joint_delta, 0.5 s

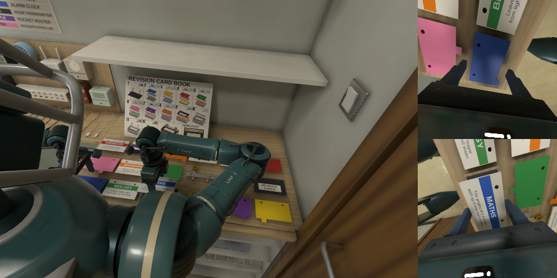R joints 83 36 -87 124 -96 92 -1, 342 -100 89, 0 -1 -100, 100 -2 0, 75. L joints 69 53 -79 127 -104 93 -19, 350 184 54, 1 0 -100, -100 2 -1, 88. Torso joints 346. Base. Camera -96 -286 700, 76 3 -65, 9 -99 6

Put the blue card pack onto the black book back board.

R487500490497482490498494 L495499497495496496497500 B500500500
